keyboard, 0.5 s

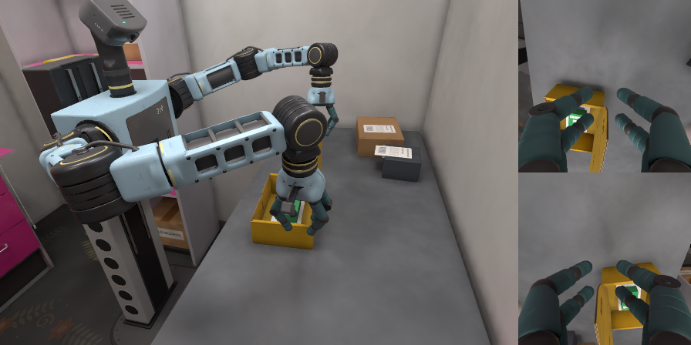R 56 388 473, 4 99 15, -94 -2 35, 28, tips 18 -22 131, 19 22 131, -19 21 131, -19 -22 131. L 161 376 892, -5 99 -15, 100 4 -5, 28, tips 19 22 131, 19 -22 131, -19 -22 131, -19 22 131. Base. Camera 1342, -4 50 87, 100 7 0

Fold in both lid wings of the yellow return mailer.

R> d17 f3 w62 i10 l3 L> a14 f6 s63 k10 e1 j1 x1
